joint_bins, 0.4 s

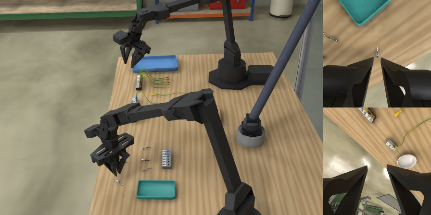R joints 29 11 87 -3 64 -26, 486 -249 176, 30 11 -95, -79 58 -19, 36. L joints 29 22 95 0 63 -6, 441 260 43, -1 0 -100, 57 82 0, 14. Camera 152 1266 930, 11 -84 -53, -99 -12 -3

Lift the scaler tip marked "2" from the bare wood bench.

128 128 128 128 128 128 139 128 131 130 128 122 136 53
